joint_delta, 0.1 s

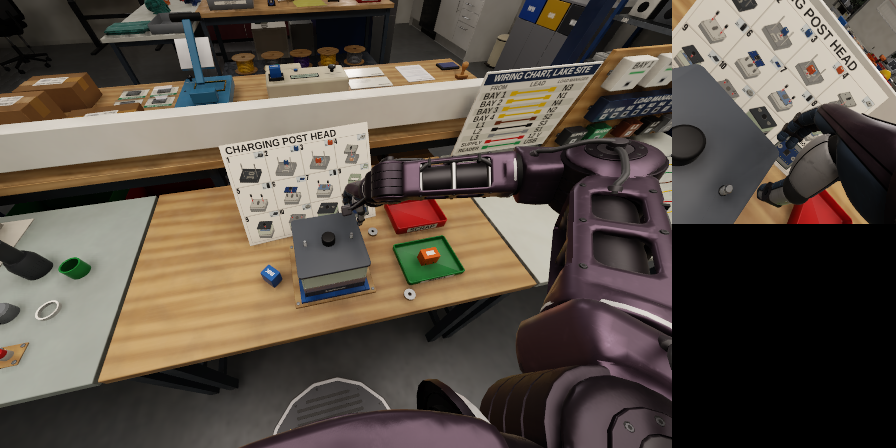R joints 92 52 -109 117 46 -57 72, 506 -151 183, 1 -1 -100, 99 16 1, 49, tips 12 8 105, 20 70 105, 5 70 106, -8 33 55, -18 33 50. Torso joints 727. Base. Head -13 52. Camera 125 -19 642, 61 -13 -78, -22 -98 0

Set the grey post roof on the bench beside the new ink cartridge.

R488438527563479387618501t500500500i500500500m500500500r500500499l500500500 B500500500
